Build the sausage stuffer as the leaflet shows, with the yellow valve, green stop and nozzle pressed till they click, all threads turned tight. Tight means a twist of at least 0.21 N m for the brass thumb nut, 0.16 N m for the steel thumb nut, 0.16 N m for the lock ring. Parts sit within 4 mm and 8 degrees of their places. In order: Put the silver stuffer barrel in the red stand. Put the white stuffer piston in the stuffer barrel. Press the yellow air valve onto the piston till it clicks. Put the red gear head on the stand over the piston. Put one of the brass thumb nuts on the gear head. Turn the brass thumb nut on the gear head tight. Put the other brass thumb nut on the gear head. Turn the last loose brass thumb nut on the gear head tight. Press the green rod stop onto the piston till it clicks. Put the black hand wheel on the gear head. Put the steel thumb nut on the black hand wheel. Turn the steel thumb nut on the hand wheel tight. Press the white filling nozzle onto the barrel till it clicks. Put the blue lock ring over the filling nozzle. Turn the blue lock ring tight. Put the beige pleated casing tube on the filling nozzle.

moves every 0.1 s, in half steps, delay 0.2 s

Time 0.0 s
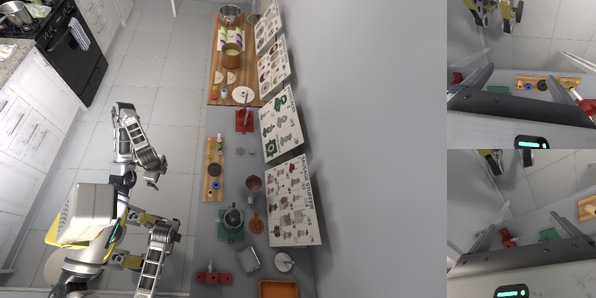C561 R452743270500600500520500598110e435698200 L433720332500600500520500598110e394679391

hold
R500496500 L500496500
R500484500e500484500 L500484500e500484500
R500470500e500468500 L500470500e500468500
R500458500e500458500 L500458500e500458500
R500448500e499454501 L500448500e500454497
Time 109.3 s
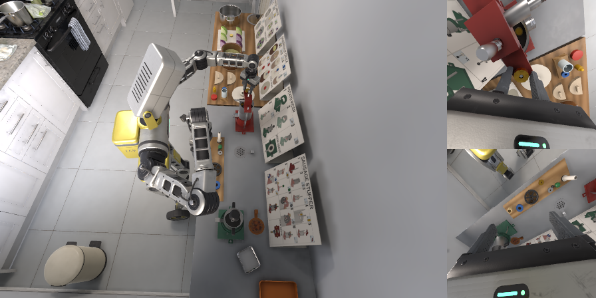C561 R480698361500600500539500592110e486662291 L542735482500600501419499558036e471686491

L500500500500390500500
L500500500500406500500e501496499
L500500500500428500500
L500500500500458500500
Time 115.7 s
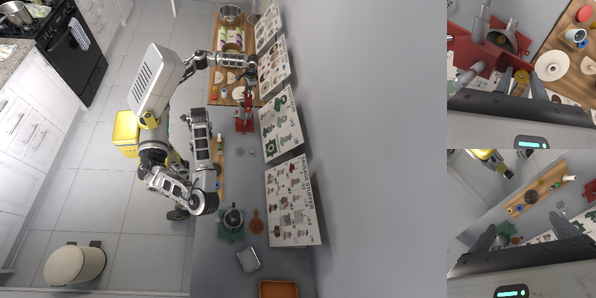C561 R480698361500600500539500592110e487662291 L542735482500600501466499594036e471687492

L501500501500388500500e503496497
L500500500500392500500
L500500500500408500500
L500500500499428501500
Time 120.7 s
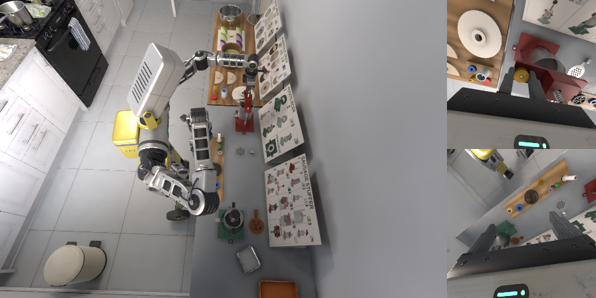C561 R480698361500600500539500592110e487662291 L542735482500600500505500400028e471687491

hold
L500500500500490500500
L499502499499464501500
L497502500499436501500
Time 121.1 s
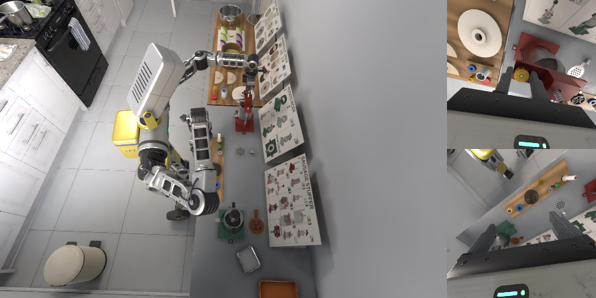C561 R480698361500600500539500592110e487662291 L542735482500600500506500400036e471687491

L500500500500410500500
L500500500501394501500e501496499
L500500500500390500500
L500500500500388500500
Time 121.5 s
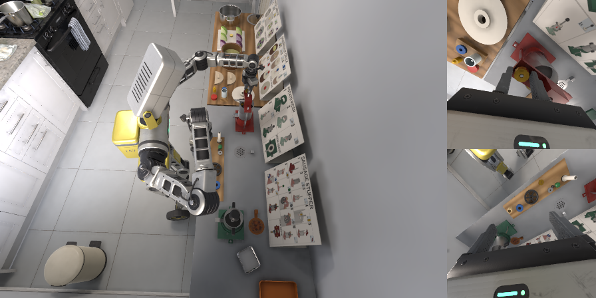C561 R480698361500600500539500592110e487662291 L542735482500600499557500418036e471688491

L500500500500388500500e496496502
L500500500500388500500
L500500500500388500500
L499502499499390501500
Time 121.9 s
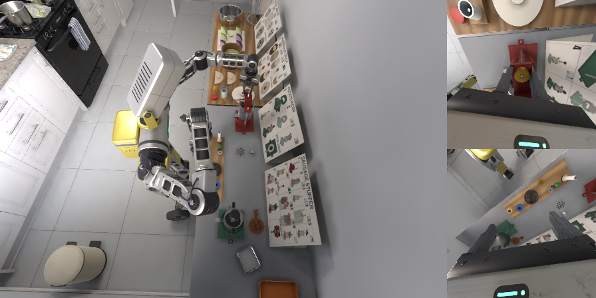C561 R480698361500600500539500592110e487662291 L542735482500600499597500477036e471687492

L500500500500390500500e500496500
L500500500500388500500
L500498500500388500500
L500500500499388501500e499494499
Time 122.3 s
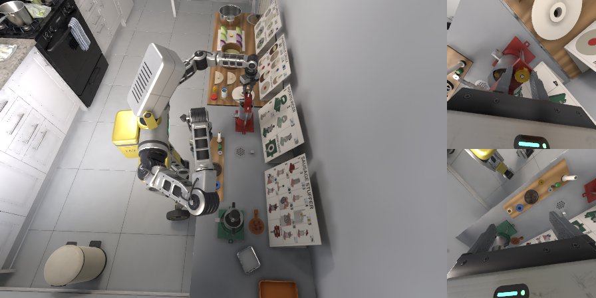C561 R480698361500600500539500592110e487662291 L542735482500600500582500557036e471687492

L500500500500388500500
L500500500500388500500
L500500500500388500500
L500500500500388500500
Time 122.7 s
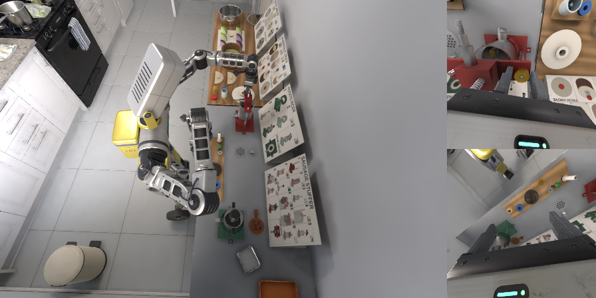C561 R480698361500600500539500592110e487662291 L542735482500600501501499600036e471686492

L500500500500390500500e501496499
L500500500500390500500
L500500500499388499500
L500502500500394500500e499494499
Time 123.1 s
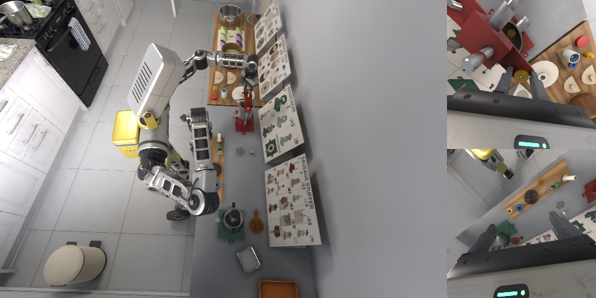C561 R480698361500600500539500592110e487662291 L542735482500600501434499575036e471686492

L500500500500412500500
L501498499500438500500
L500500500500470500500
L500502500500492500500
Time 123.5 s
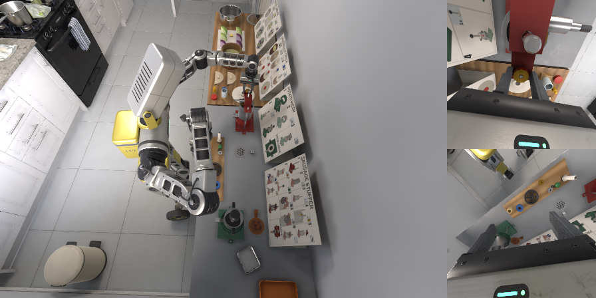C561 R480698361500600500539500592110e487662291 L542735482500600501400500508036e471685491

hold
L500500500
L500500500500500500464
hold
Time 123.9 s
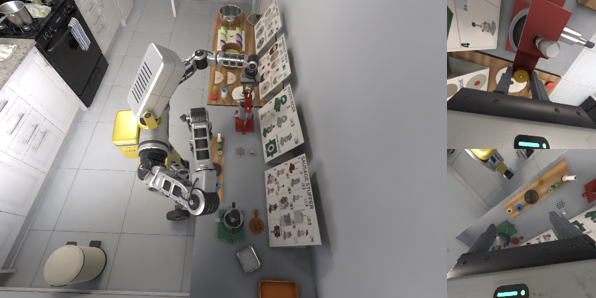C561 R480698361500600500539500592110e486662291 L542735482499600501400500494036e471686491

hold
hold
L499500501500510500500
L499500501500536500500
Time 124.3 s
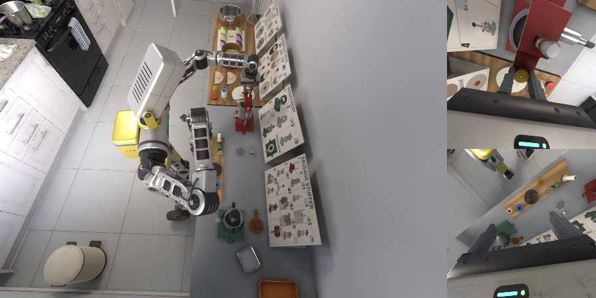C561 R480698361500600500539500592110e486662291 L542735482500600501400500494028e471686491

L499500501500562500500
L500500500500586500500
L500500500500600500500
L500500500500606500500e496496502
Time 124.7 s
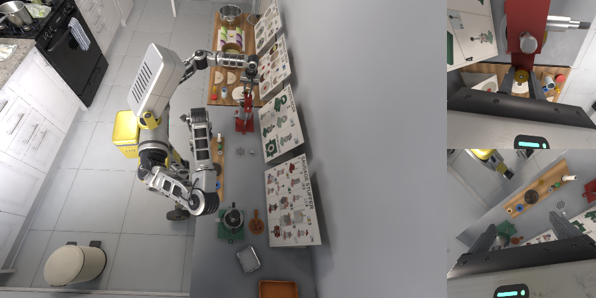C561 R480698361500600500539500592110e486662291 L542735482500600501404500528028e471686491

L500500500500608500500
L500500500500608500500
L500500500500606500500
L500500500500606500500
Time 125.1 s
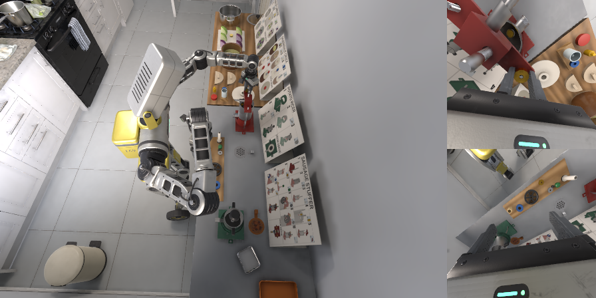C561 R480698361500600500539500592110e486662291 L542735482500600500462500592028e471687492

L500500500500608500500e500496500
L501500499500608500500
L500500497500606500500
L500500497500608500500
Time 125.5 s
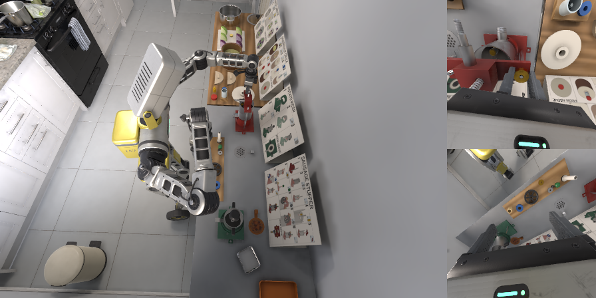C561 R480698361500600500539500592110e487662291 L542735482500600500531500595028e470687492

L500500497500608500500e497498500
L500500497500608500500
L500500497500608500500
L500500497500606500500
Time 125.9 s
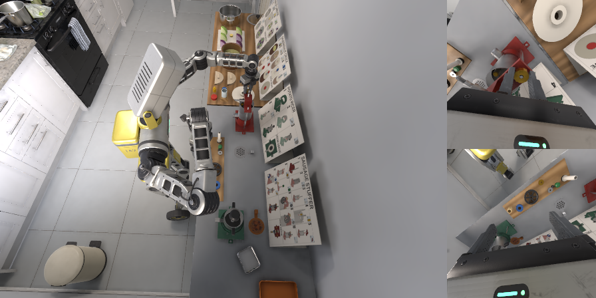C561 R480698361500600500539500592110e487662291 L542735482500600500590500544028e471687492

L498500496500606500500e497496500
L497500497500608500500
L497500497500602500500
L497500497500584500500
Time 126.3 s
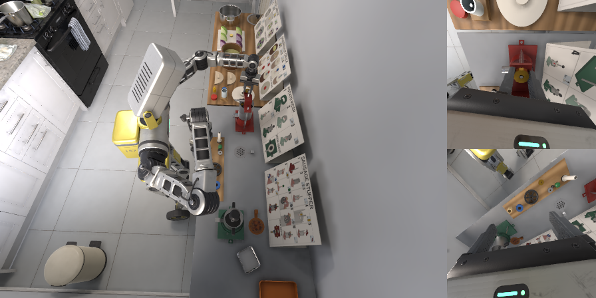C561 R480698361500600500539500592110e487662291 L542735482500600500594500466028e471687491

L497500497500570500500
L497500497500562500500
L497500497500550500500
L499500499499528501500
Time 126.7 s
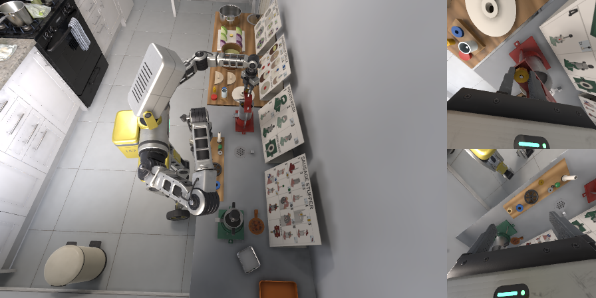C561 R480698361500600500539500592110e486662291 L542735482500600500558500419029e471688491

hold
hold
L499500499500504500510
L499500499500504500508
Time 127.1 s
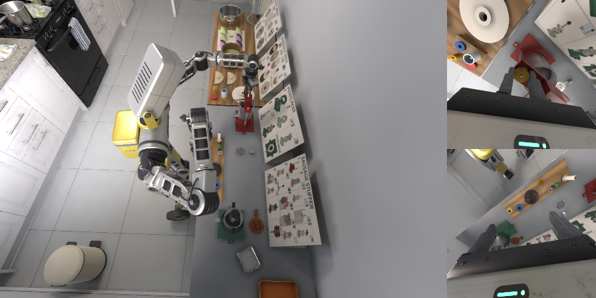C561 R480698361500600500539500592110e486662291 L542735482499600500544500410029e471688491

hold
hold
hold
hold
L499474501
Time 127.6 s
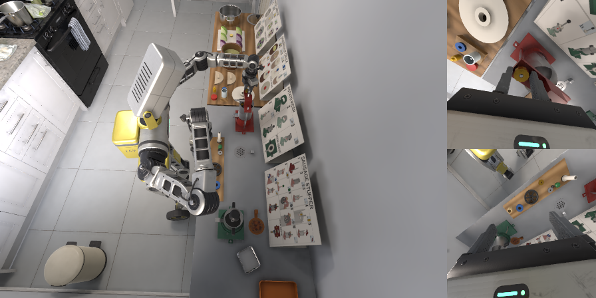C561 R480698361500600500539500592110e486662291 L542735482499600500543500410037e471688491

L493450499500498500500e494470500
L474442489500494500500e479468513
L450448483500488500500
L424452473500482500500
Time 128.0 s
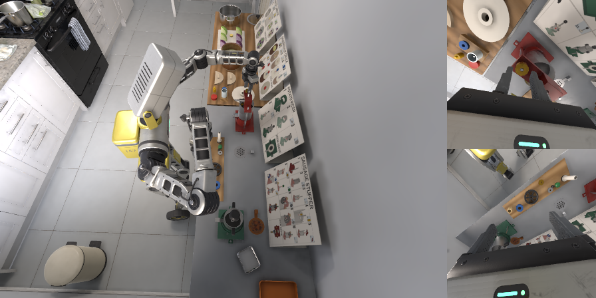C561 R480698360500600500539500592110e487662291 L539727481499600500544500410037e469684492

L404454462500478500500
L399468446500476500500
L406488434499472501506
L418518418499468501500e474504516
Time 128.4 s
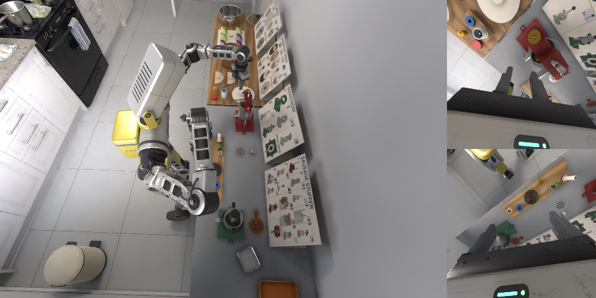C561 R480698361500600500539500592110e487662291 L523718475500600500556500417037e460682500

L429540406499466501500e493504504
L443556400499464501500e511506494
L454568397499462501500e529508484
L460574397497460503500
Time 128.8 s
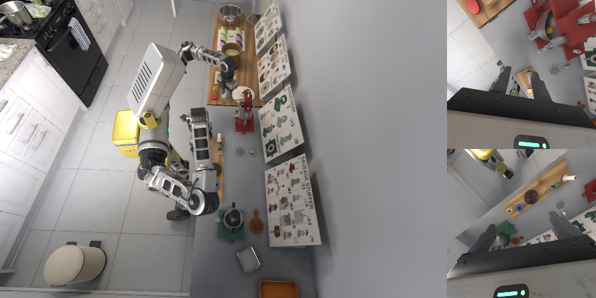C561 R480698361500600500539500592110e487662291 L506723456501600500574500432043e454683504

L463576396499462501500
L464578398499462501500
L464576398499464501500
L464574398499466501500
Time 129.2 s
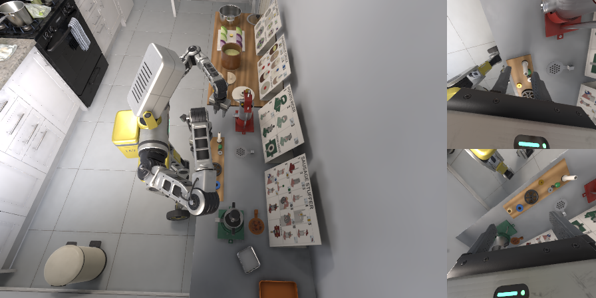C561 R480698361500600500539500592110e487662291 L498739434500600500590500456043e462685499

L464574398500466500500e569528427
L466574399499468499500e564534420
L466574402497472500500e555544412
L470568412499478501500e545544414
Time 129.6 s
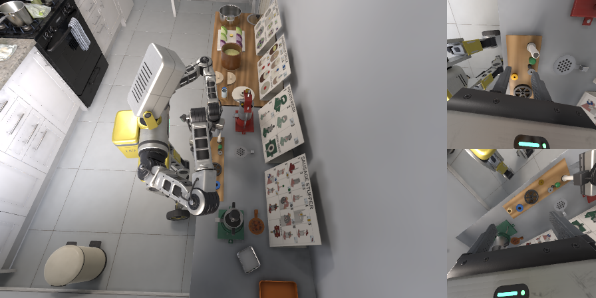C561 R480698361500600500539500592110e487662291 L489758409500600500599500484043e480693480

L475562427500484500500
L484554455499490499500
L492544479499494499500
L497526494
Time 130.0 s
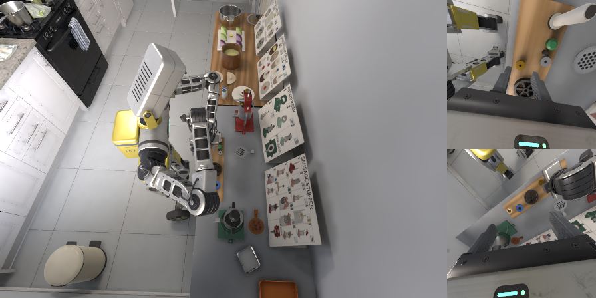C561 R480698360500600500539500592110e487662291 L484770394499600500600501496043e487700467

hold
hold
hold
hold
L503516500
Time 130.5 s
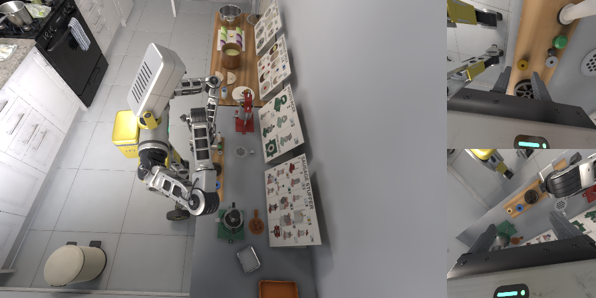C561 R480698361500600500539500592110e487662291 L483775393500600500600500497043e488705464

L504534498
L503542500
L501542501
L500538500
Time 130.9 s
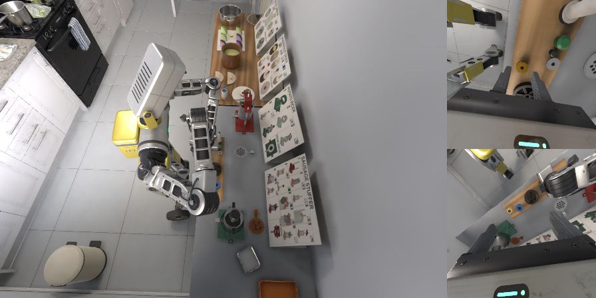C561 R480698361500600500539500592110e487662291 L484779393500600500600500497043e488707463

L500532500
L500518500
L500506500
hold
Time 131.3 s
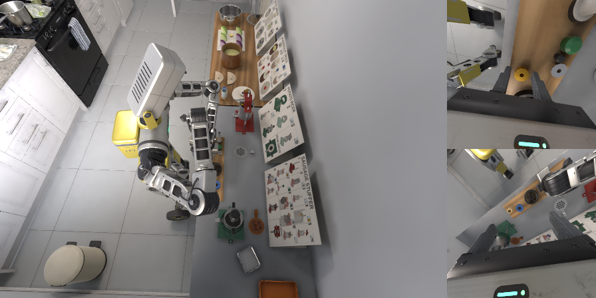C561 R480698361500600500539500592110e487662291 L484787393500600500600500497043e487711462

L500500500500500500460
L500500500500500500460
L500500500500500500469
hold
hold
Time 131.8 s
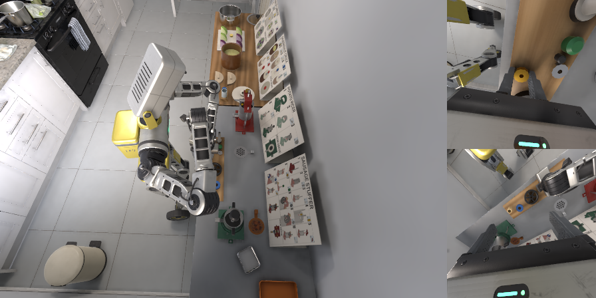C561 R480698361500600500539500592110e487662291 L484787393500600500600500497029e487712462

hold
L500476500
L503448503500498500500
L513426512500486500500
L525414523500470500500e497448533
L536406537500456500500e490444543
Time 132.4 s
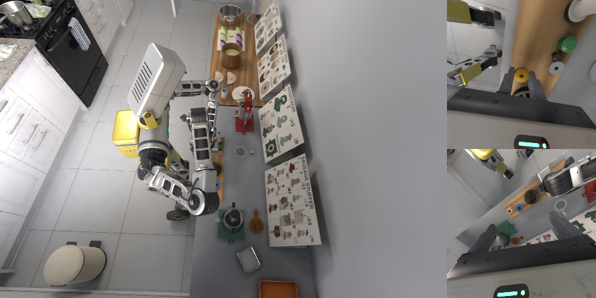C561 R480698361500600500539500592110e487662291 L484782393500600500600500498029e487709463

L545402545500446500500e483444550
L545406545500440503500e481448543
L545412542501438501500
L542418540500438500500
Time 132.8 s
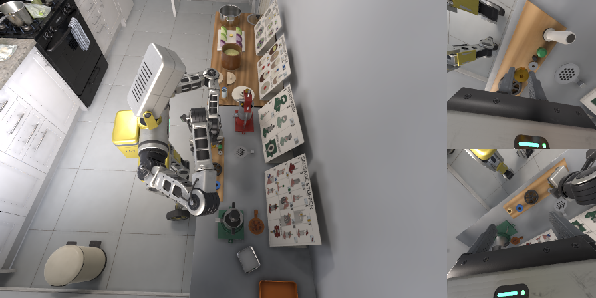C561 R480698361500600500539500592110e486662291 L492762401501600499596500529029e485698472

L541422538500436500500
L542426540500436500500
L544430541500438500500
L545434545500438500500
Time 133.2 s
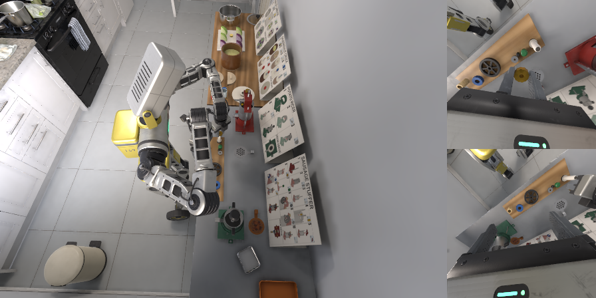C561 R480698361500600500539500592110e487662291 L501743409500600499572500570029e481688479

L548438548500438500500e483464512
L555446552500438500500
L560452559501438499500
L567464566501438499500
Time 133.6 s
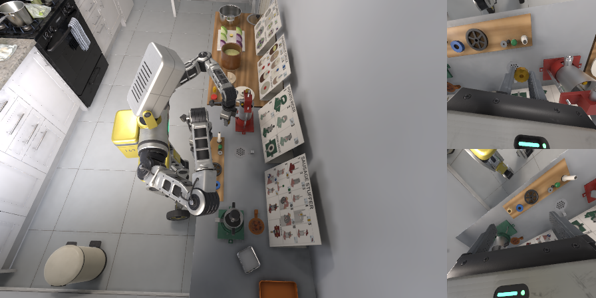C561 R480698361500600500539500592110e487662291 L513727421500600499526501597029e476680484

L573478571500440500500
L577490575500442500500
L576498574501448499500
L566508562501462499500
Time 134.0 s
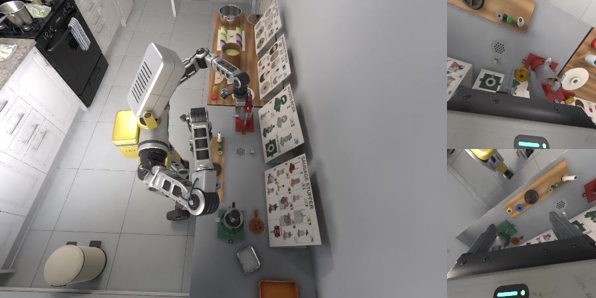C561 R480698361500600500539500592110e487662291 L525721433500600499485501599029e475678484

L550516547501474499500e507502490
L529528527501484499500
L513534510
L503524503500498500500
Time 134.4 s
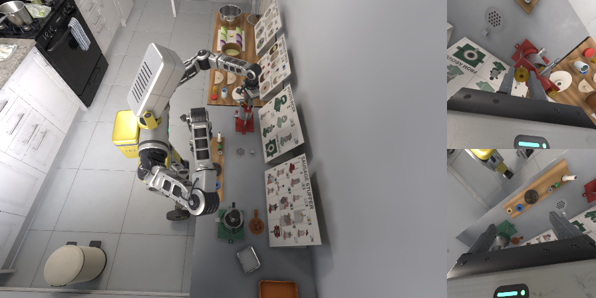C561 R480698361500600500539500592110e487662291 L539722447500600500455500589029e477679482

L500508500
hold
hold
hold
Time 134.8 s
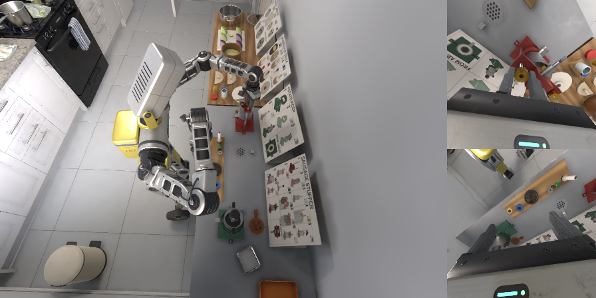C561 R480698361500600500539500592110e487662291 L541726448501600500452500588029e478681482

hold
L500504500
L499510499
L499512499
L500512500501502499500
L501510499
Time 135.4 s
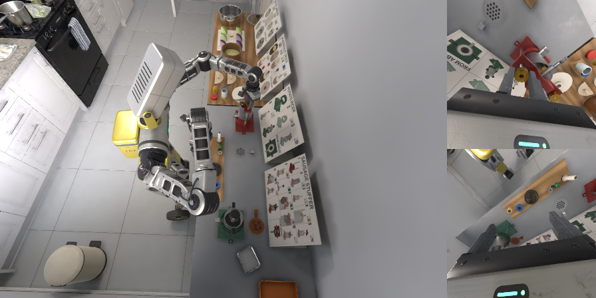C561 R480698361500600500539500592110e487662291 L541728448501600500452500588029e478682483

L500510497
L499512499
L500512500
L500510500
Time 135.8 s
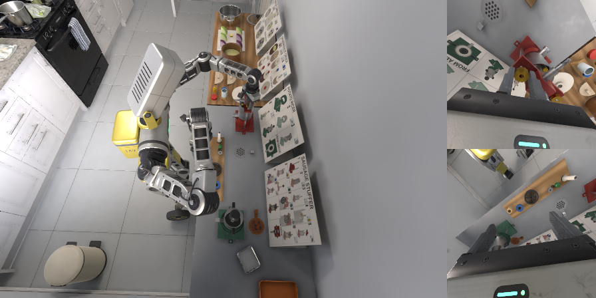C561 R480698361500600500539500592110e487662291 L541730448501600500453500588029e478682483

L500510500
L499514499
L499518499
L499512499
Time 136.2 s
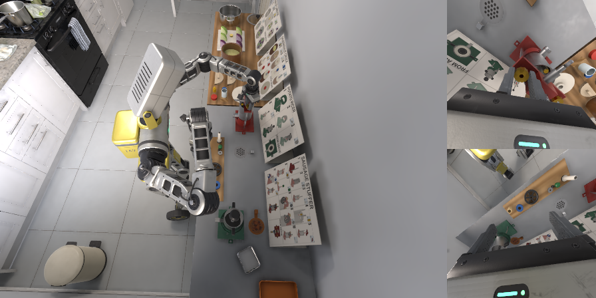C561 R480698361500600500539500592110e487662291 L541732448502600501453500588029e477683483

L499510499
hold
hold
hold
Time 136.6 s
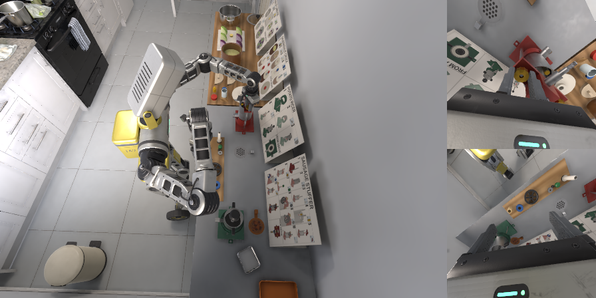C561 R480698361500600500539500592110e487662291 L541734448502600501453500588029e478685483

L499508499499528501500
L499508499499560501500
L497508497499588501500e497500503
L497508497501606501500
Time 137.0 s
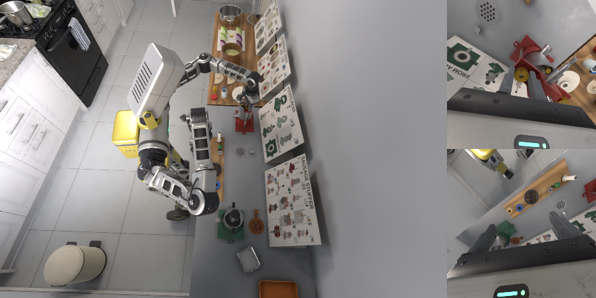C561 R480698361500600500539500592110e487662291 L541734448502600500472500596029e478685483

L497508497501614501500
L497508497500616503500
L497508497500616503500e501504499
L497508497501616501500e501500499
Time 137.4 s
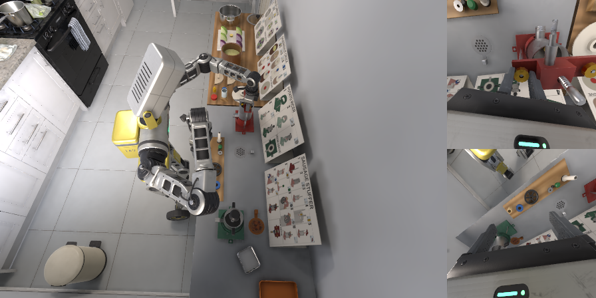C561 R480698361500600500539500592110e487662291 L541734448502600500542500591029e477685484

L497508497501616501500
L497508497501616501500
L497508497501616501500
L497508497501616501500e503504497
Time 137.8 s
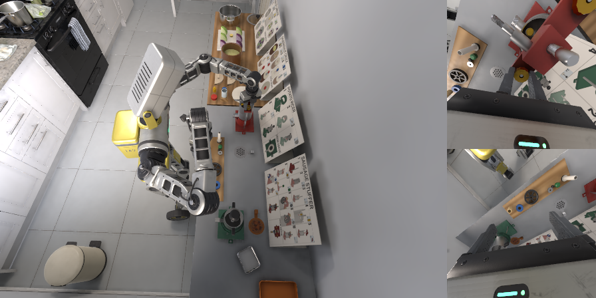C561 R480698361500600500539500592110e487662291 L541734448501600499596500528029e478686483

L497508497500616500500
L497508497500616500500
L497508497501616501500e503502497
L497508497501616501500e503502497
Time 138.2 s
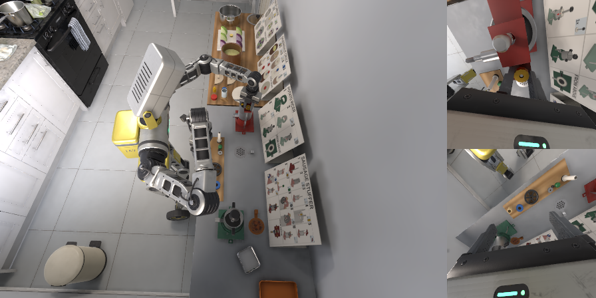C561 R480698361500600500539500592110e487662291 L541734448500600499577500437029e478687483

L497508497500616500500e499500501
L497508497501614501500
L497508497501598501500
L497508497500574503500
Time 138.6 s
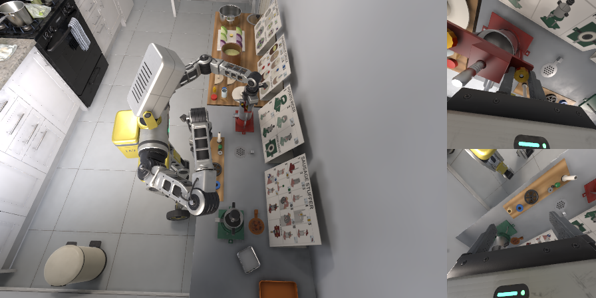C561 R480698361500600500539500592110e487662291 L541734448500600501503501400029e478687483

L497508497500542503500
hold
hold
L496506499500502503510
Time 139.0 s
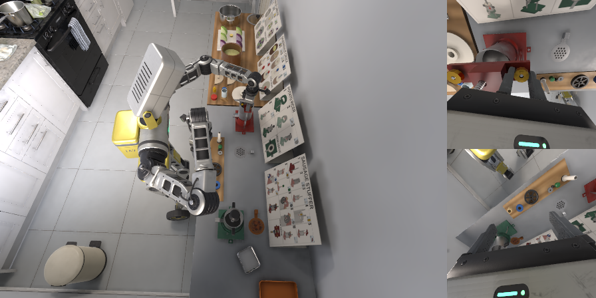C561 R480698361500600500539500592110e487662291 L541734448500600501469501405029e478687483

L496502499499498501507
L499496501501472501500
L500488503500442500500
L497488503500412500500e500490500
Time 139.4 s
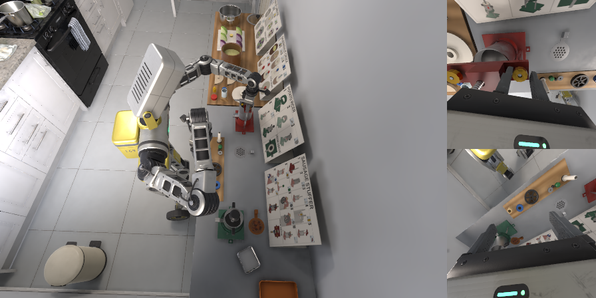C561 R480698360500600500539500592110e486662291 L541734448499600500477500403036e479687482

L499496501500394500500e500492500
L500500500500386500500
L501500499500384500500
L500500500500384500500e500496500
